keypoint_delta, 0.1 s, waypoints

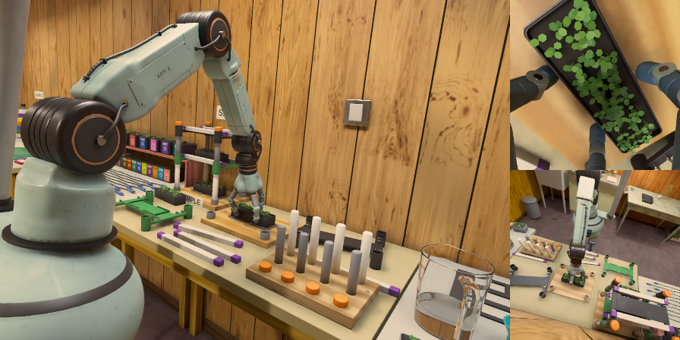R 10 349 1020, 11 98 15, 98 -8 -18, 79, tips 0 -46 147, 44 25 148, -38 25 147. Base. Camera 401, 1 19 98, 100 -8 0

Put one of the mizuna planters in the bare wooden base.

R500492500486501503514499497t500492500i503502499m491503499 B500500500
